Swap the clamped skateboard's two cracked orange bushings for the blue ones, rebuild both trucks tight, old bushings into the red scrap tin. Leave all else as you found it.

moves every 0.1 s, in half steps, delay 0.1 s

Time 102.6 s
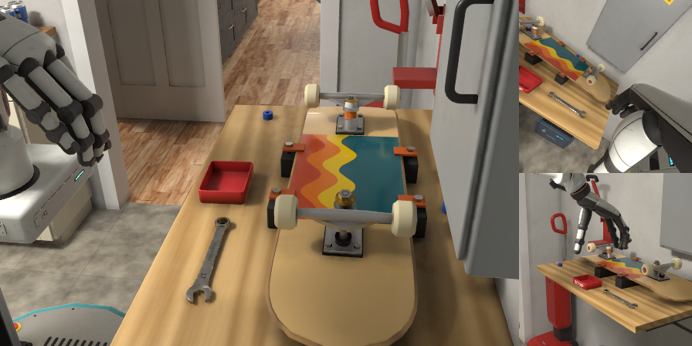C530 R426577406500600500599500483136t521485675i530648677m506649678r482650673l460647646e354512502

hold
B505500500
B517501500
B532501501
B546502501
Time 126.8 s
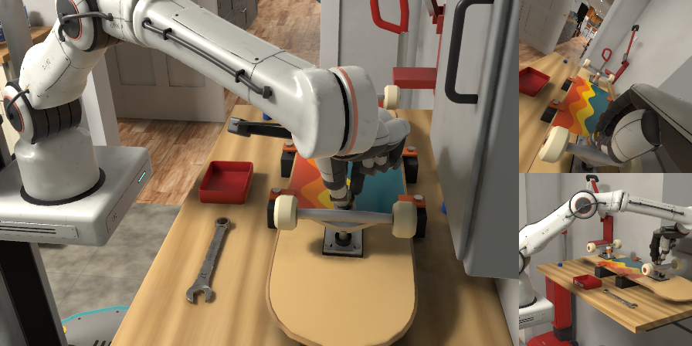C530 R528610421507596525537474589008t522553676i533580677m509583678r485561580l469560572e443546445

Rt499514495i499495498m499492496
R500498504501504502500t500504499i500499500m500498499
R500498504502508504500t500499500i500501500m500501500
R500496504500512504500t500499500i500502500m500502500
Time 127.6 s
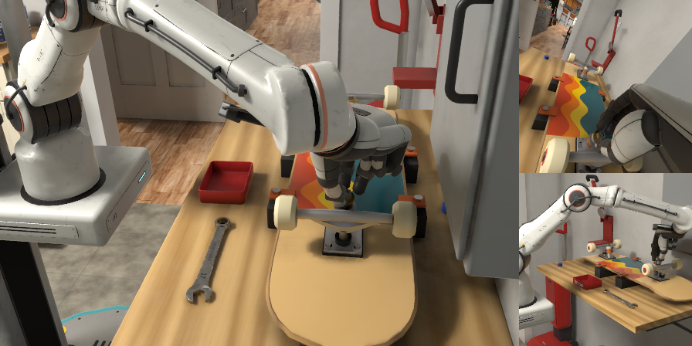C530 R528610421506597525566477571016t521548676i533585677m509587678r485561580l469560572e435536451

R496496506502580514500
R495496504500580515500t501500500i500499500r501500500l499500500
R495496504500578515500i500498500
R497498503499574513500i500499500r501499501l500499501
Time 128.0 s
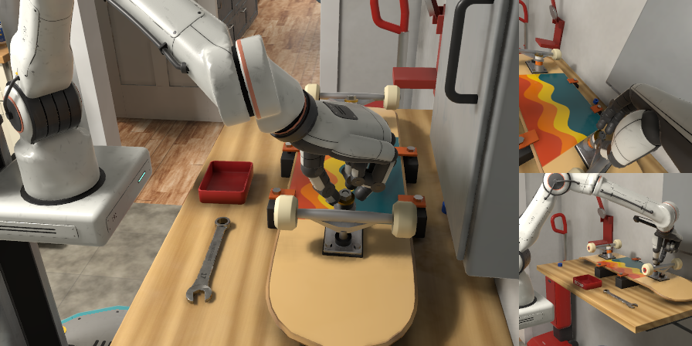C530 R528610421508597524595486528018t522547676i533585677m509588678r486561580l468560572e425525461

R498498505498570512500t500499501i500501501r500499502l500500502
R497496503498564512500r499497509l502497507
R497496503498554512500i500502500
R499498503498548512500l501500504
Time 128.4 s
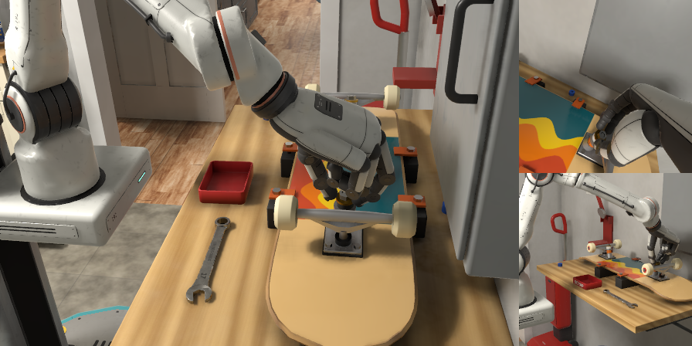C530 R527610421509597521598495479019t522546677i533586678m509588678r486558586l469557577e416517473

R499498503498546512500i500501500m500499500r500500503l501500502
R500496504498546510500r500500503l500500502
R500496504498542510500r500500503l500500502
R499498503500542509500r500500503l500500502
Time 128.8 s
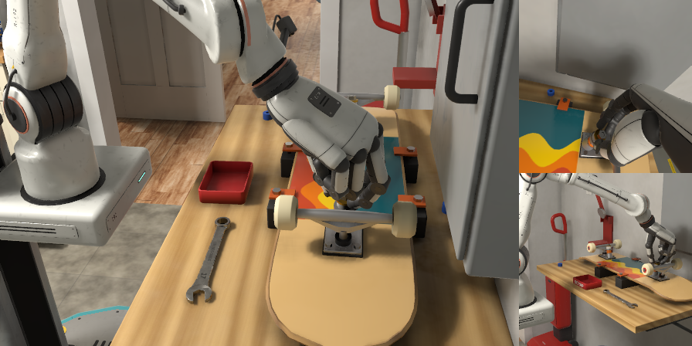C530 R528610422508598518583503445019t522546677i533587678m509587678r486558591l469557581e411515481

R498498501500542509500l501500502
R499498503500544511500
R501498502500544511500l501499501
R502498499498542512500l500499501
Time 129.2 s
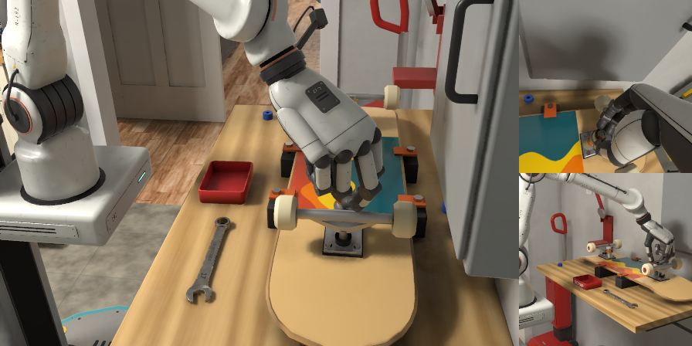C530 R528610422508598517561509421019t522546677i533587678m509586678r486558593l470557583e412515483

R499498498499526507500m500501500
Rl501499501
R497498499499502503500m500502500
hold
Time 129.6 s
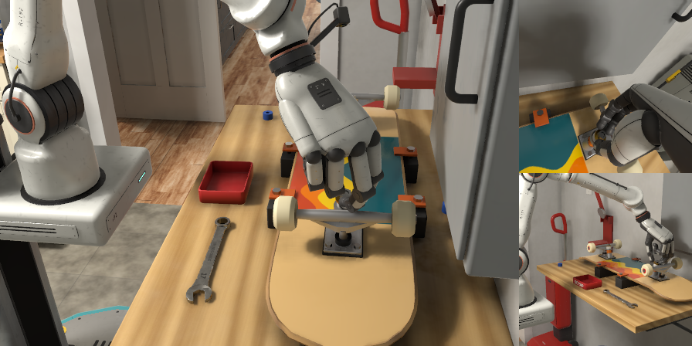C530 R528610422507598516550510414018t522546677i533587678m509585677r486557593l470555584e414515483

Rm500503501
Rm500503501
hold
R498500501500498500500t500505500i500496500m500498501
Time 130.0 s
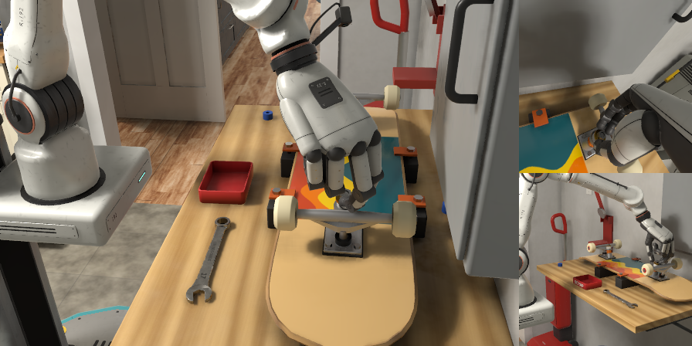C530 R528610422506599516550510414019t522546677i533587678m509586677r486557593l470555584e414515483

R497500499499494498500i500495500m500497501
R497500499499490498500t500505500i500495500m500496501
R498500501500486496500t500504498i500499499m500499499
R496500502500480496500t500507498i500498499m500498498r500500498l500501499
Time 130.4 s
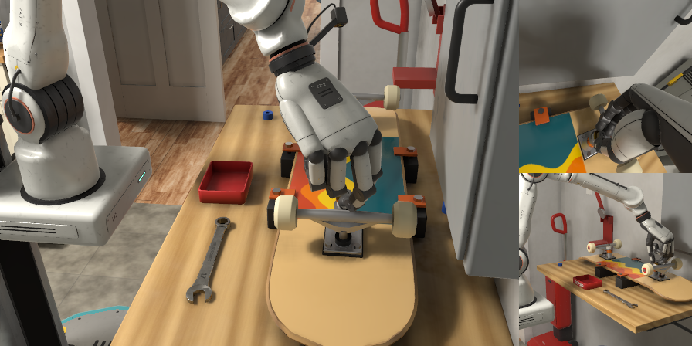C530 R528610422506599516555510417012t522549677i534583678m509583679r486557593l470555584e414515483

R496500502499470494500t500508498i500497499m500496498r500500497l500501498
R497500499499462492500r500500497l500501497
R497500499500458489500i499496499m500494498r500500498
R498500501500458489500t500508498i499496499r500500498l501500498
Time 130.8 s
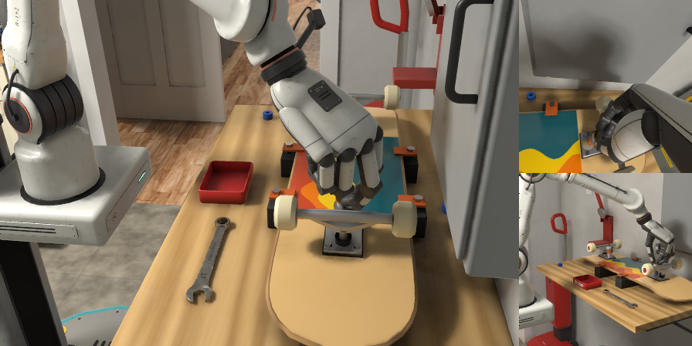C530 R528610422507598516573506432010t522551677i534582678m509584678r486557590l470556582e412515482

R498502501500460489500t500509498r500501498
R498502501500458489500t500510497i499496499m499493497r500501498l500500498
R500502500500458489500t500511497r500501498
R500502500500456489500t500512496i499495498m500492497r500501497l500501498
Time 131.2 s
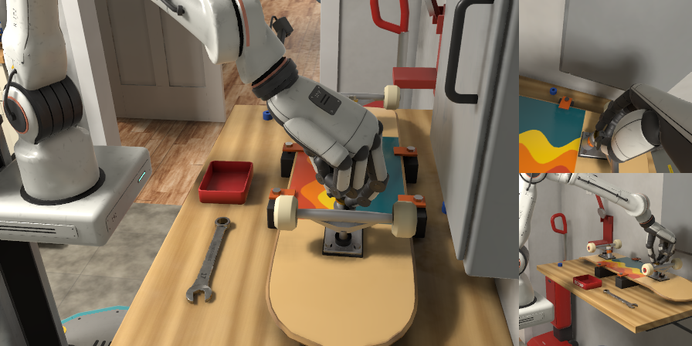C530 R527610422508598517591500458009t522552677i534581678m509583678r486558588l470556580e412515480

R500500500502452488500t500513496i499494498r500501497l501501498
R500500500501448487500t500514495m500492496r500501497l501501498
R500500500501440487500t500515495m500491496r500501497l500501498
R500500500500432485500t501516495i498494498l500501498
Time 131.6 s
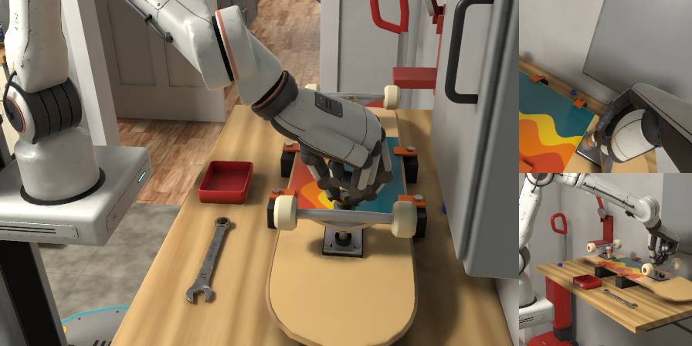C530 R527610421509598519600492495008t522552676i534581678m509583678r486559585l470558577e416517473

R502500499500426485500t501517495i498493498m499490496r499501497l500501498
R503500501502422484500t501518494m499489495l500500498
R503500501502420484500r500501497l500500498
R501500502502420484500t500517494m500491496r500501498
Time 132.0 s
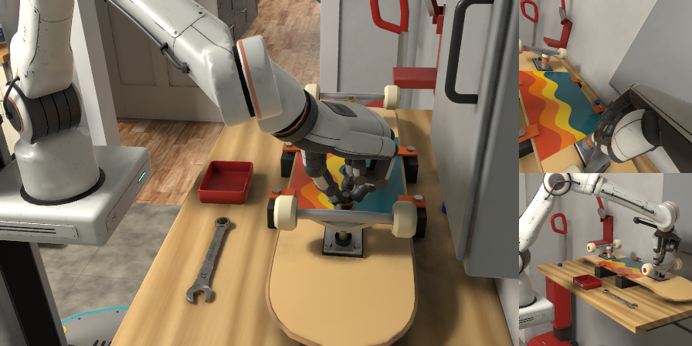C530 R528610421509597522586481548008t522552677i533580678m508582678r485560582l469559574e426525460

R501500502500424485500t500516495i499494498m500492496r500501498l501501499
R501500502501426487500t500515495
R502498504500442491500t499514495i499495498m500493496
R502498504501470497500t499513496l500500499
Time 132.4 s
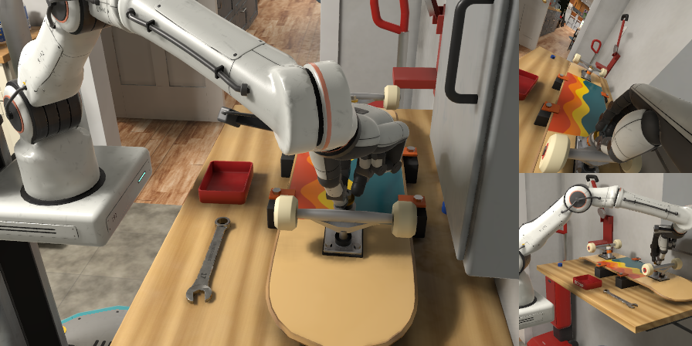C530 R528610421508597525541474588008t523552676i534581678m508582678r486561580l469560573e442544446

hold
Rt499516495i498494498m500492496
Ri498493498
Rt500509497i499496499m500495498
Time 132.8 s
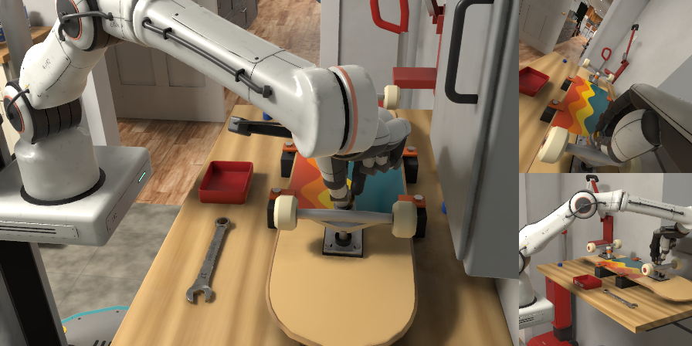C530 R528610421507597525538474589008t522552676i534581678m508582678r486561579l468559572e443546445

R498498505502504504500t500501500i500499500m500499500
R498498505502510504500t500499500i500501500m500501500
R499498503500516504500t500499500i500502500m500502500
R497498503501528506500t500499500i500503500m500503500
R497498503503550512500t500498500i500503500m500504500
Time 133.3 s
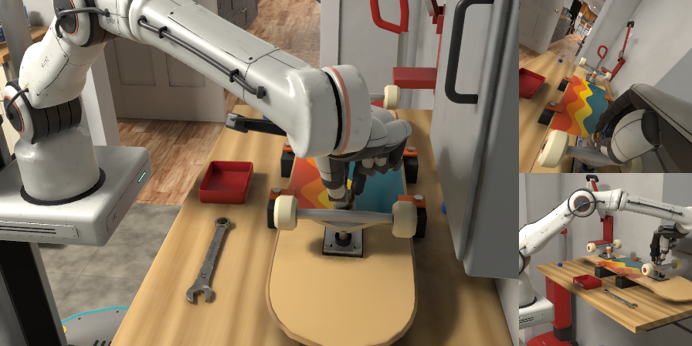C530 R528610421506597525546475585012t522549677i534583678m508583678r486561579l468559572e440542447

R495498504502570514500t501497500i500504500
R495498504501578517500i500502500m500501500
R493496505500580515500t501498499
R495496504500582515500
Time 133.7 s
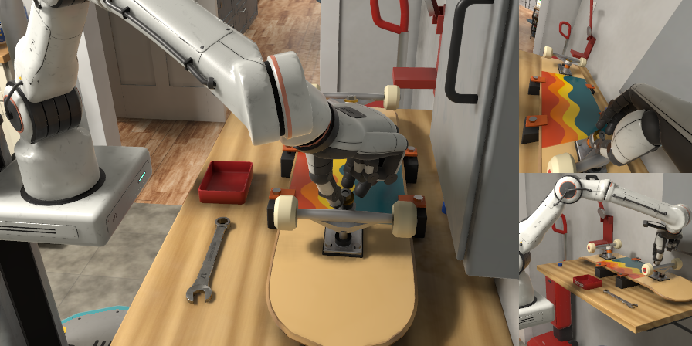C530 R528610421507597524584481551019t522546677i534586678m508586678r486561579l468559572e427527458

R495496504500578515500
R497496503500574515500m500501500r500498505l501498505
R497496503499568513500t499500501i500501500
R498496505498562512500r500496506l501497508
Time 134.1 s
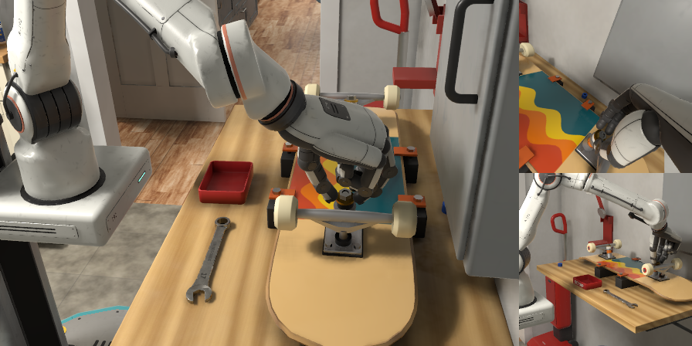C530 R528610421508597522600491504019t523546676i534586678m508586678r486560581l469559573e419520469

R498498505498552510500r500498507l500499505
R497498503498546510500m501500500r500499506l500500504
R499496503498546512500r500501505l501500502
R499496503500544509500r500500503l501500502
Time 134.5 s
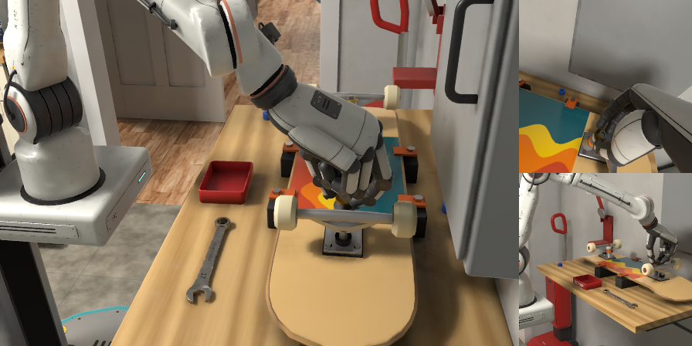C530 R527610421509598520593499463020t522546677i534587678m509587678r486557590l469556581e413516478

R501498502500544509500r500500503l501500502
R499498503498542510500l501500502
R499496503498542512500l501499501
R499496503500544511500l500499501
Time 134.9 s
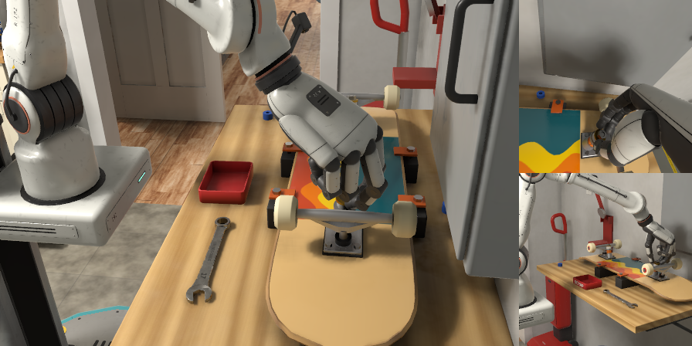C530 R528610422508598518576505435020t522546677i534587678m509587678r486557594l470556584e411515482

R500498500500546511500
R500498500498540510500
R500498500499524507500
hold
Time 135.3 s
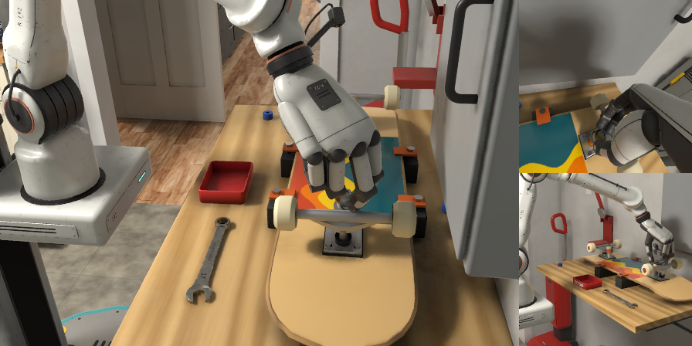C530 R528610422507598516552510415020t522546677i534587678m509586677r486557594l469555585e413515483

Rm499501501
Rm499502501
hold
Rt500502500i500499500m500501501
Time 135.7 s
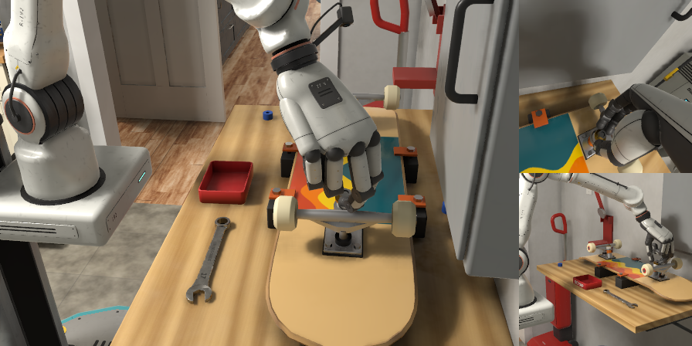C530 R528610422506599516548511413019t522546677i534587678m509586677r486557594l469555585e414515483

R497498499499496498500t500506500i500495500m500496501
R497498499499494498500
R497500499499490498500t500505500i500494500m500495500
R498500501498484496500t500508497i499497498m500496497r500500499l501500499
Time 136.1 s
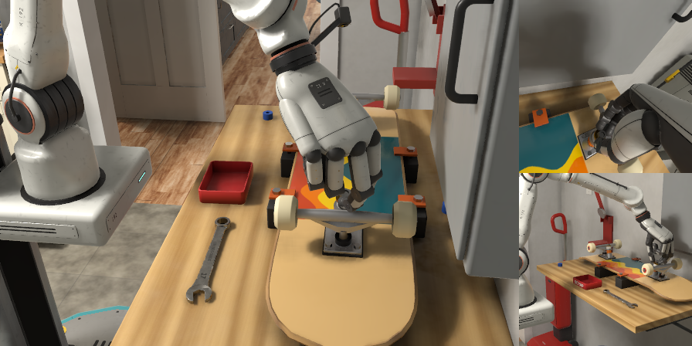C530 R528610422507599516551510414013t522549677i534583678m509584679r486557594l469555585e414515483

R498500501499474494500t501513495i498495497m500495496r500500496l501501497
R498500501500466491500t500510496i499498498m500496497l501501496
R497500499500460491500t500511497i499495499m500493498r500500496l501500496
R497500499498458490500t500512497i499494499r500501496l500501497
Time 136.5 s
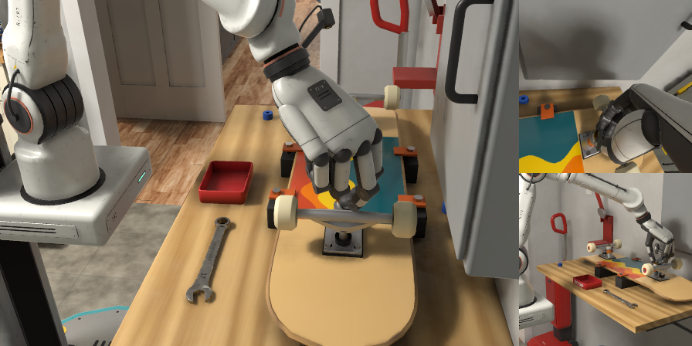C530 R528610422507598516566508425009t522552676i533582677m509583678r486557591l470556582e412515483

R500500500498458490500
R498500501500458489500t500514496i499494498m500493497r499501498l500501498
R498500501500458489500t501515495m500492496r499501498
R498500501500458489500t501516495i499493498m500491496r500501498
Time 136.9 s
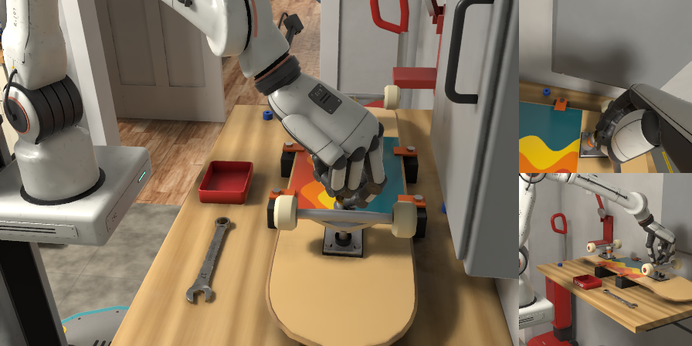C530 R528610421508598517586502450009t522552676i534581678m509583678r486558587l470557578e412515480

R500500500502454488500t501517495r500501497l500500498
R500500500502450488500t501517494m500490495r500501497
R500500500502448488500t501519494i498493497r500501497l500501497
R501500502501440487500r500501497
